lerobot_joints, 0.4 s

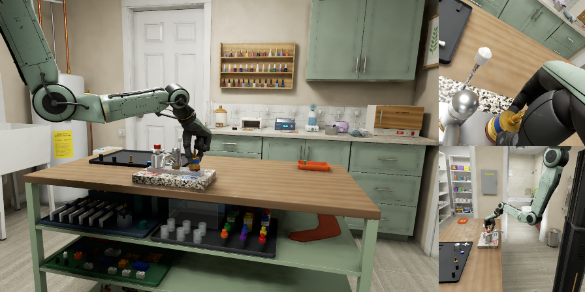R joints 37 11 90 18 -68 -31, 566 -275 915, 0 0 -100, 99 -15 0, 16, tips 20 32 148, 20 80 150, 9 54 76, -13 52 67. Torso joints 796. Base. Camera -340 -804 1143, 89 42 -17, 43 -90 2
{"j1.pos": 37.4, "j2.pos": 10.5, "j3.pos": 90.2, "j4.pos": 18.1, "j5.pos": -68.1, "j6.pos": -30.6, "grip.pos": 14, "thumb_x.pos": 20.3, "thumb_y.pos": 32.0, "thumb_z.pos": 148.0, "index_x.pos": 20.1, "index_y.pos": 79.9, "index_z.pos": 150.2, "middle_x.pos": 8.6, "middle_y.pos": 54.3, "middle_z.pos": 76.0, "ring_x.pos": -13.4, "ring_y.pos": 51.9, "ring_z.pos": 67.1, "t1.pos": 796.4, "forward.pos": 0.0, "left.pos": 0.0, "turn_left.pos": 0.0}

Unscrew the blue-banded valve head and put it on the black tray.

{"j1.pos": 41.9, "j2.pos": 18.6, "j3.pos": 78.8, "j4.pos": 33.6, "j5.pos": -80.9, "j6.pos": -65.1, "grip.pos": 1, "thumb_x.pos": 20.5, "thumb_y.pos": 45.0, "thumb_z.pos": 144.7, "index_x.pos": 22.1, "index_y.pos": 64.0, "index_z.pos": 145.5, "middle_x.pos": 8.6, "middle_y.pos": 54.4, "middle_z.pos": 76.1, "ring_x.pos": -13.4, "ring_y.pos": 52.0, "ring_z.pos": 67.0, "t1.pos": 796.5, "forward.pos": 0.1, "left.pos": 0.0, "turn_left.pos": 0.0}
